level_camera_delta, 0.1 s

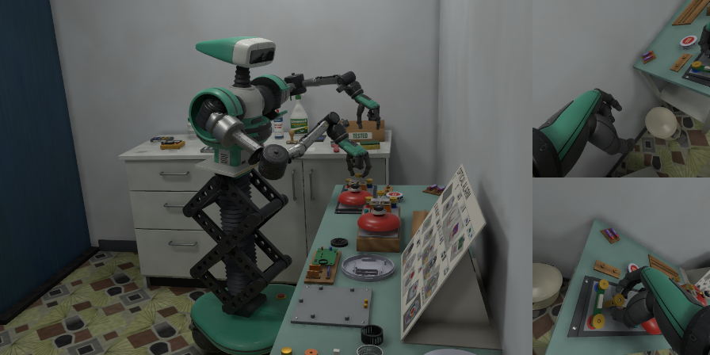R 307 573 1975, 0 100 0, 84 0 -54, 30, tips 15 25 124, 24 69 125, 6 70 125, -10 40 66, -22 39 60. L 403 455 2263, 1 100 0, -83 1 55, 41, tips 15 -9 125, 15 -85 126, 6 -43 74, -10 -40 66, -21 -39 59. Base. Camera 648, -2 28 96, 100 7 0

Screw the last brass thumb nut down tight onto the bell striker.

R498479492500497500499t500500500i500501500m500500500r500500500l500500500 L500500500500500500499t500500500i500500500m500500500l499500500 B500500500
